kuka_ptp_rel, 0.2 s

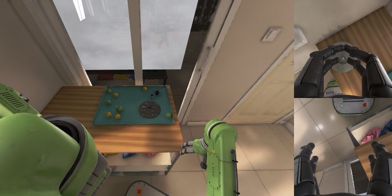R joints -15 -51 94 74 105 165 30, 369 -120 60, 0 0 -100, 0 100 0, 126, tips 18 -74 147, 18 74 147, -18 74 147, -18 -74 147. L joints 84 11 83 42 131 133 -139, 142 760 255, 5 50 -87, 99 -11 0, 0, tips 18 8 143, 18 -4 142, -18 -16 146, -18 16 146. Torso joints 636. Base. Head 25 46. Camera 104 36 664, 63 29 -72, 42 -91 0

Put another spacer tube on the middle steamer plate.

L: PTP_REL {A1 0.04, A2 -0.49, A3 -0.18, A4 0.47, A5 0.25, A6 -0.34, A7 0.20}
